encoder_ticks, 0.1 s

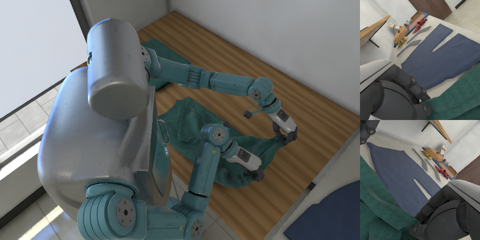R joints 32 -6 -61 100 -30 -115 74, 426 2 975, 18 -10 -98, 85 -48 21, 1, tips 14 44 123, 17 59 125, 4 60 124. L joints 41 28 -36 92 49 -60 -7, 563 137 975, 13 -11 -98, -76 63 -17, 0, tips 16 -44 123, 23 -57 126, 5 -53 124. Torso joints 392. Base. Camera 233 -431 1888, -5 59 -80, 100 1 -6
2417,1974,1352,3185,1702,737,2895,1,14,44,123,17,59,125,4,60,124,2514,2371,1642,3090,2605,1366,1970,0,16,-44,123,23,-57,126,5,-53,124,392,0,0,2048

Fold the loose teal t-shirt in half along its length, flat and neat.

2400,1956,1353,3183,1675,736,2885,0,19,70,110,20,39,116,4,53,121,2503,2387,1648,3110,2611,1364,1972,0,19,-69,109,19,-35,115,5,-45,120,392,6,-6,2048
